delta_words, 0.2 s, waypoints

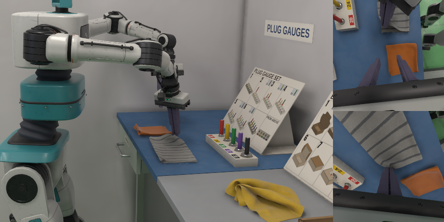R 54 485 1719, 16 95 26, -85 0 53, 2. L 20 408 1849, 5 98 -19, -96 0 -28, 50. Base. Camera 1350, 1 23 97, 100 -3 0

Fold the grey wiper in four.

R right 8 down 14 away 10 ccw 1 close 2 L left 18 up 5 away 4 tipaway 1 ccw 12 B500500500
